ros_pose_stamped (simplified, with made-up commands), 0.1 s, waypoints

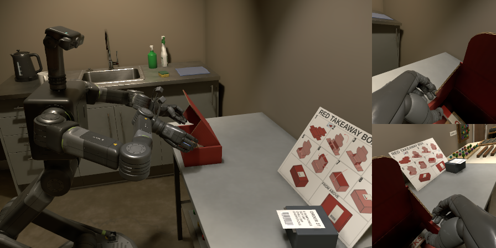R 535 -95 966, 69 38 -62, 48 -88 0, 25, tips 15 28 124, 21 68 125, 5 67 125, -12 66 122, -27 68 109. L 533 123 966, 70 -36 -62, -46 -89 0, 24, tips 15 -28 124, 21 -67 125, 4 -67 125, -13 -66 121, -27 -68 109. Base. Camera 382 -1201 1530, 11 91 -40, 99 -13 -3
right_pose: {position: {x: 0.5351, y: -0.0950, z: 0.9662}, orientation: {x: -0.872, y: -0.222, z: -0.422, w: 0.109}}
right_gripper: {position: 0.0248}
right_thumb: {thumb_x: 0.0151, thumb_y: 0.0278, thumb_z: 0.1243}
right_index: {index_x: 0.0207, index_y: 0.0684, index_z: 0.1247}
right_middle: {middle_x: 0.0045, middle_y: 0.0668, middle_z: 0.1251}
right_ring: {ring_x: -0.0120, ring_y: 0.0657, ring_z: 0.1217}
right_little: {little_x: -0.0271, little_y: 0.0680, little_z: 0.1088}
left_pose: {position: {x: 0.5325, y: 0.1229, z: 0.9659}, orientation: {x: 0.874, y: -0.213, z: 0.425, w: 0.103}}
left_gripper: {position: 0.0238}
left_thumb: {thumb_x: 0.0151, thumb_y: -0.0281, thumb_z: 0.1242}
left_index: {index_x: 0.0210, index_y: -0.0671, index_z: 0.1253}
left_middle: {middle_x: 0.0045, middle_y: -0.0667, middle_z: 0.1253}
left_ring: {ring_x: -0.0126, ring_y: -0.0658, ring_z: 0.1211}
left_little: {little_x: -0.0271, little_y: -0.0679, little_z: 0.1092}
base: {forward: 0.0000, left: 0.0000, turn_left: 0.000}

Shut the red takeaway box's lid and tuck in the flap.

right_pose: {position: {x: 0.5238, y: -0.1036, z: 0.9762}, orientation: {x: -0.872, y: -0.218, z: -0.425, w: 0.106}}
right_gripper: {position: 0.0307}
right_thumb: {thumb_x: 0.0151, thumb_y: 0.0236, thumb_z: 0.1243}
right_index: {index_x: 0.0209, index_y: 0.0685, index_z: 0.1253}
right_middle: {middle_x: 0.0035, middle_y: 0.0698, middle_z: 0.1252}
right_ring: {ring_x: -0.0120, ring_y: 0.0702, ring_z: 0.1217}
right_little: {little_x: -0.0272, little_y: 0.0724, little_z: 0.1088}
left_pose: {position: {x: 0.5190, y: 0.1348, z: 0.9759}, orientation: {x: 0.874, y: -0.213, z: 0.425, w: 0.103}}
left_gripper: {position: 0.0296}
left_thumb: {thumb_x: 0.0151, thumb_y: -0.0243, thumb_z: 0.1243}
left_index: {index_x: 0.0210, index_y: -0.0695, index_z: 0.1252}
left_middle: {middle_x: 0.0043, middle_y: -0.0697, middle_z: 0.1252}
left_ring: {ring_x: -0.0126, ring_y: -0.0701, ring_z: 0.1211}
left_little: {little_x: -0.0272, little_y: -0.0723, little_z: 0.1092}
